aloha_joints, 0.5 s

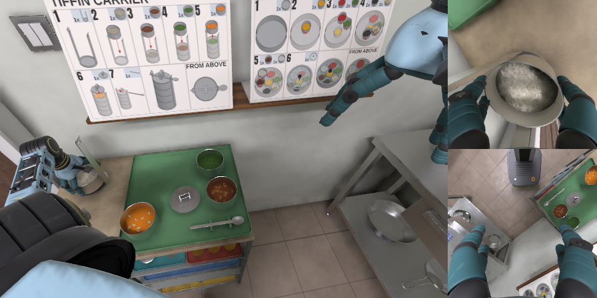R joints 137 17 -104 83 134 -97 -26, 411 -26 1306, 0 0 -100, 0 100 0, 112, tips 19 -66 131, 19 66 131, -19 66 131, -19 -66 131. L joints -16 42 52 62 43 -74 -38, 235 732 840, 21 14 -97, -92 -32 -24, 105, tips 19 60 131, 19 -61 131, -19 -62 131, -19 61 131. Torso joints 787. Base. Head 31 47. Camera 121 45 1487, 58 35 -73, 52 -85 0
[-0.275, 0.733, 0.914, 1.076, 0.754, -1.299, -0.659, 0.94, 0.019, 0.060, 0.131, 0.019, -0.061, 0.131, -0.019, -0.062, 0.131, -0.019, 0.061, 0.131, 2.397, 0.293, -1.812, 1.454, 2.345, -1.696, -0.459, 1.00, 0.019, -0.066, 0.131, 0.019, 0.066, 0.131, -0.019, 0.066, 0.131, -0.019, -0.066, 0.131, 0.787, 0.000, 0.000, 0.000, 0.548, 0.818]

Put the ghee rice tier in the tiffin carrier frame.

[-0.209, 0.758, 0.860, 0.970, 0.748, -1.240, -0.685, 0.81, 0.018, 0.041, 0.134, 0.021, -0.033, 0.135, -0.017, -0.033, 0.135, -0.017, 0.032, 0.135, 2.397, 0.294, -1.813, 1.456, 2.346, -1.696, -0.459, 1.00, 0.019, -0.066, 0.131, 0.019, 0.066, 0.131, -0.019, 0.066, 0.131, -0.019, -0.066, 0.131, 0.788, 0.000, 0.000, 0.000, 0.548, 0.818]
